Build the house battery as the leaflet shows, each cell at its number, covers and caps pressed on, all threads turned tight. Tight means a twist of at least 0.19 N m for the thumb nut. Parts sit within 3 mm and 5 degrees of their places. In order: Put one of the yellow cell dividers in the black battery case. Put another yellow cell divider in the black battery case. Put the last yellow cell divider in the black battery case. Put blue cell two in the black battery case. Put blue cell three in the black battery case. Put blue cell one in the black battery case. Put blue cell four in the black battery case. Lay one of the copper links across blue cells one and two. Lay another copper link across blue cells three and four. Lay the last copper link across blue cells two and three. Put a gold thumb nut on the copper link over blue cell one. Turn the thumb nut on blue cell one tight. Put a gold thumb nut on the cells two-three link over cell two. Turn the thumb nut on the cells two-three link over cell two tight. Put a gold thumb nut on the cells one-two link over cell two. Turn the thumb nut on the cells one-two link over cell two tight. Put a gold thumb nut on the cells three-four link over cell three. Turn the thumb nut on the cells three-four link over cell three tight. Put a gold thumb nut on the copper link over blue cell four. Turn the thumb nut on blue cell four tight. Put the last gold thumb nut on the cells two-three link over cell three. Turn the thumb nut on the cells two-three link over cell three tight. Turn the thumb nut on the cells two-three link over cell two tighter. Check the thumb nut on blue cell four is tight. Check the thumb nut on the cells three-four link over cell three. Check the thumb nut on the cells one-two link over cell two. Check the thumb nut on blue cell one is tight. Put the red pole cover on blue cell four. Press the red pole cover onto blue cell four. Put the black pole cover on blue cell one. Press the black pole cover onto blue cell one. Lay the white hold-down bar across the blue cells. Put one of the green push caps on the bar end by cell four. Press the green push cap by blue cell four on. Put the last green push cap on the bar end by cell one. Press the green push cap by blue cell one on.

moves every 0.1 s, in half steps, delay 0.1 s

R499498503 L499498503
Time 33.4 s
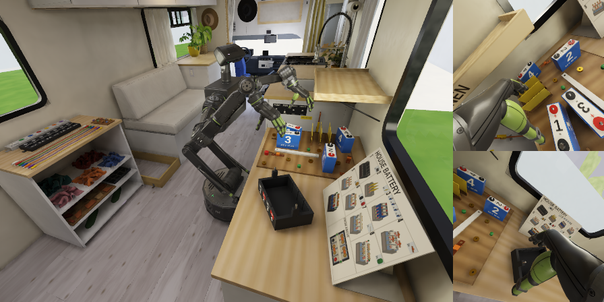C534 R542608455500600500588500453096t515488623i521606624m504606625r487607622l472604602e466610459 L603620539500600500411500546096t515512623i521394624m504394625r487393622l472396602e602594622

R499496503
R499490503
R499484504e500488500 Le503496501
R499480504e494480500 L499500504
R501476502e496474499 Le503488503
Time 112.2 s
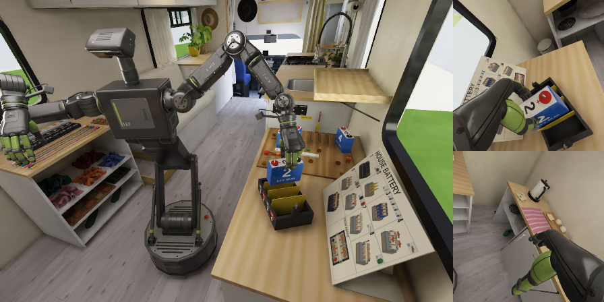C534 R334581396500600500532500405096t515488623i521606624m504606625r487607622l472604602e268572447 L551620410501599516485485598042t515481624i524424625m507424626r490457556l478458551e510523472

L503514497509500501500
L503510508
L502508510
L501506504
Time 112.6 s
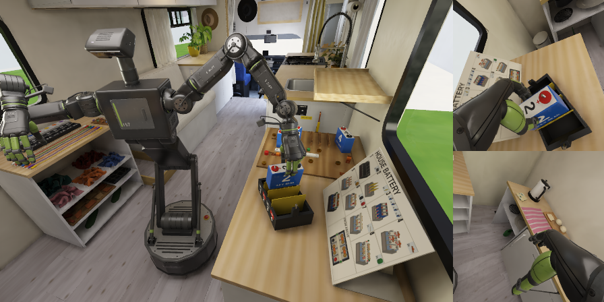C534 R334581397500600500532500405096t515488623i521606624m504606625r487607622l472604602e268572447 L551624409501598520485481597042t515481624i524424625m507424626r490457556l478458551e511524468

L501500496502500499500
L504494492
L504492494498500501500
L502492499496500499500
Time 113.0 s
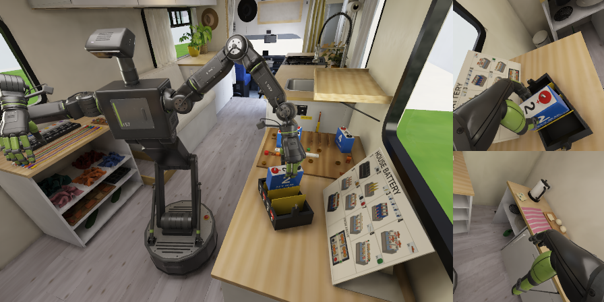C534 R334581396500600500532500405096t515488623i521606624m504606625r487607622l472604602e268572447 L551626408501598520485480597042t515481624i524424625m507424626r490457556l478458551e512525467

L501494508489500498500
L500498517482500498500
L499502522480500499500
L499508522482500498500
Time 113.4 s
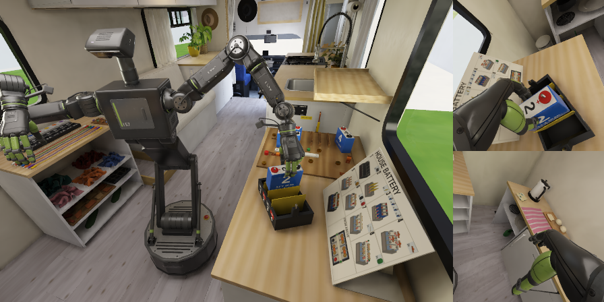C534 R334581397500600500532500405096t515488623i521606624m504606625r487607622l472604602e268572447 L551627410502599512485489598042t515481624i524424625m507424626r490457556l478458551e513526473

L499512520484500497500
L497514516489500498500
L499506509
L499496504498500501500
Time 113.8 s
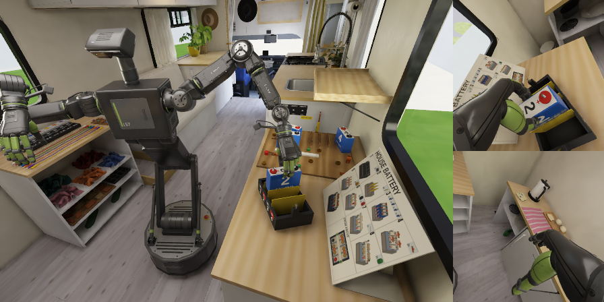C534 R334581397500600500532500405096t515488623i521606624m504606625r487607622l472604602e268572447 L551631413504600502485499599042t515481624i524424625m507424626r490457556l478458551e516532484

Lt504462487i498520496m499520492
hold
hold
hold
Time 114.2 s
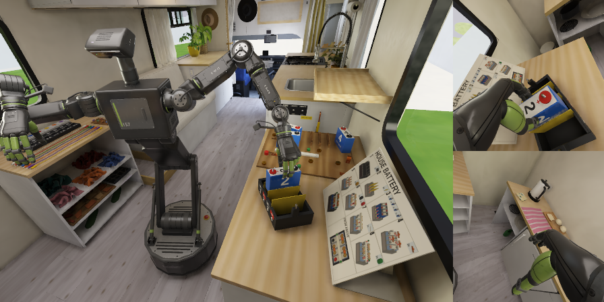C534 R334581397500600500532500405096t515488623i521606624m504606625r487607622l472604602e268572447 L550631413503600502485499599042t516481624i523424626m506424626r490457556l478458551e516532484

L503492503
L506494504
L506494504
hold
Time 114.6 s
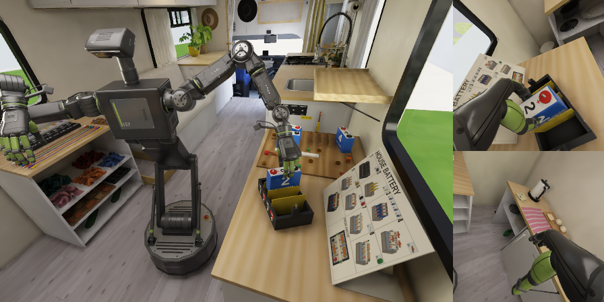C534 R334581397500600500532500405096t515488623i521606624m504606625r487607622l472604602e268572447 L551631413503600502485499599042t516481624i523424626m506424625r490457556l478458551e517533484

hold
L501492504
L501492504499500498500
L495496504499500496500
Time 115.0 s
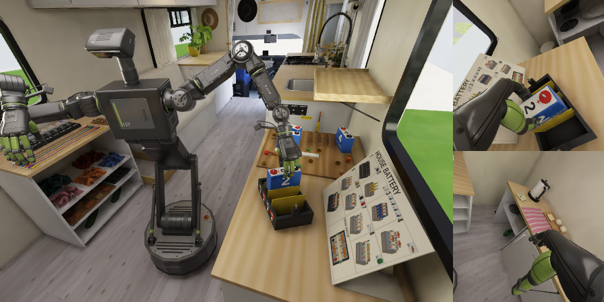C534 R334581397500600500532500405096t515488623i521606624m504606625r487607622l472604602e268572447 L551631414504600502485499599042t516481624i523424626m506424625r490457556l478458551e517533485

L489502504499500492500
L493506505
L499506503
L499502503
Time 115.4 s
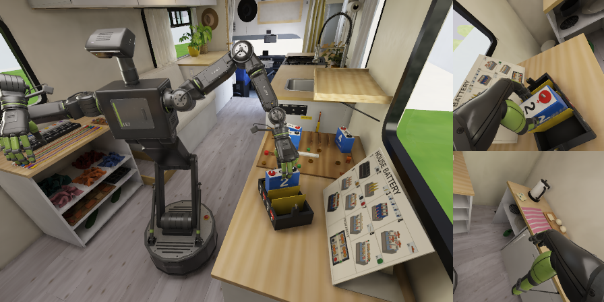C534 R334581397500600500532500405096t515488623i521606624m504606625r487607622l472604602e268572447 L550634414507600501485500599042t516481624i523424626m506424625r490457556l478458551e517534485

L494496502
L492492501
L492492503
L499496503499500503500t502462486i499520495
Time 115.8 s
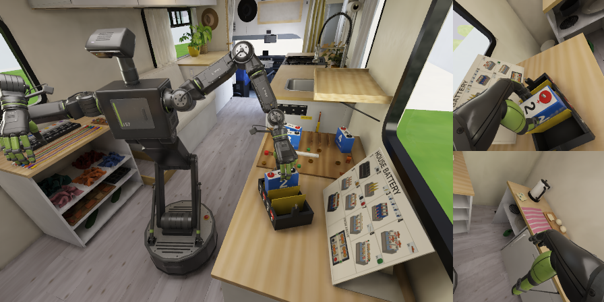C534 R334581397500600500532500405096t515488623i521606624m504606625r487607622l472604602e268572447 L548634413507600501485500599042t516481624i523424626m506424625r490457556l478458551e517533485

L506502504499500504500
L510510505498500507500
L512512504498500507500
L510506503499500504500
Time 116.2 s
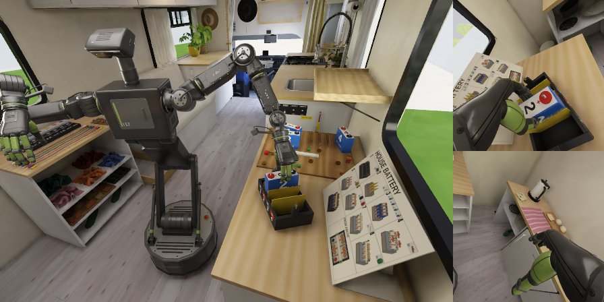C534 R334581397500600500532500405096t515488623i521606624m504606625r487607622l472604602e268572447 L550638414503600501485500599042t515481624i524424626m506424625r490457556l478458551e519537485

hold
hold
hold
hold
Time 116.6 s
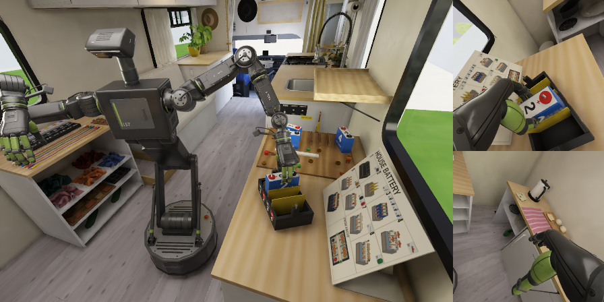C534 R334581397500600500532500405096t515488623i521606624m504606625r487607622l472604602e268572447 L550638414502600501485500599042t515481624i524424626m506424625r490457556l478458551e519538485

hold
L503512501
L504528501499498503500
L505530502
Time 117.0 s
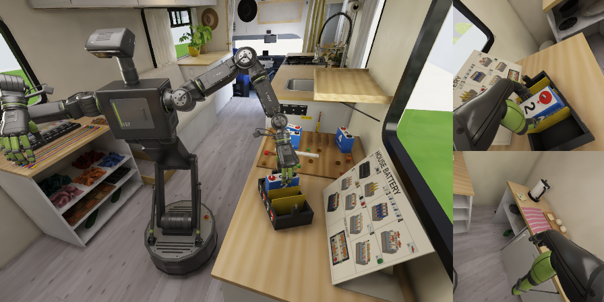C534 R334581397500600500532500405096t515488623i521606624m504606625r487607622l472604602e268572447 L550642414502600501485499599042t515481624i524424626m506424625r490457556l478458551e521541484

L505518502
L499508504
L499502504
hold
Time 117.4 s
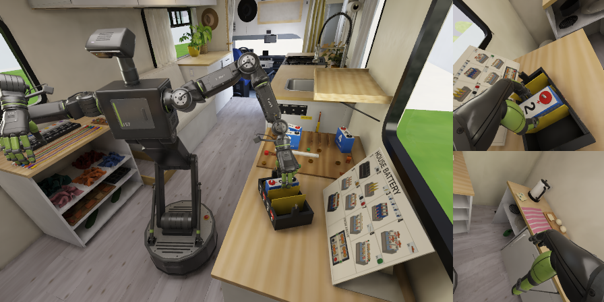C534 R334581397500600500532500405096t515488623i521606624m504606625r487607622l472604602e268572447 L550646414502600500484500599042t515481624i524425626m506424625r490457556l478458551e522544485

hold
hold
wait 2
L501502502t501480495i499510498m500510497
Lt500499500i500500501m500501500
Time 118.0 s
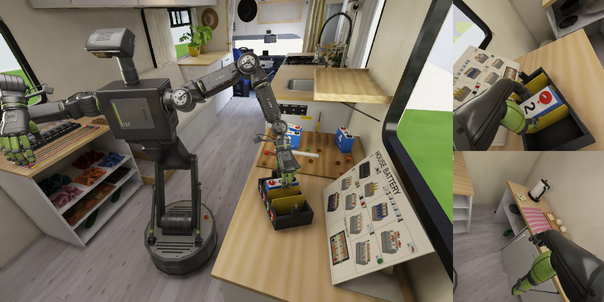C534 R334581397500600500532500405096t515488623i521606624m504606625r487607622l472604602e268572447 L550646414502600500484500599042t515481624i524425626m506424625r490457556l478458551e522545484

L501500504t500502500i500497500m500497501
Lt500503500i500495500m500495501
Lt500511500i500490499m500489500r500502502l500501501
Lt500508500i500494500m500494500r500501504l500501503
